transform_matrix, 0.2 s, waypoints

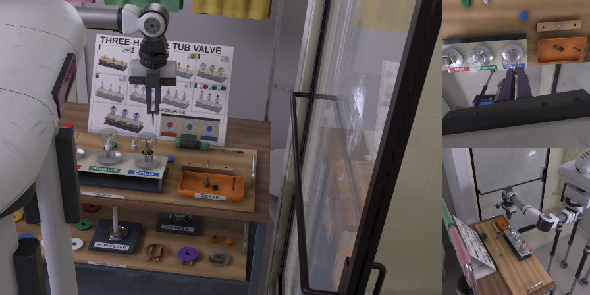R 574 -309 1067, 0 1 -100, 0 -100 -1, 7. Base. Camera -644 -339 1700, 85 -10 -52, -8 -99 7
matrix: 1.000 0.001 -0.004 0.574 0.001 -1.000 0.008 -0.309 -0.004 -0.008 -1.000 1.067; gripper: 0.007
base: 0.000 0.000 0.000

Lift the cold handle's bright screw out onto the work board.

matrix: 1.000 0.000 -0.004 0.593 0.000 -1.000 0.008 -0.348 -0.004 -0.008 -1.000 1.042; gripper: 0.005
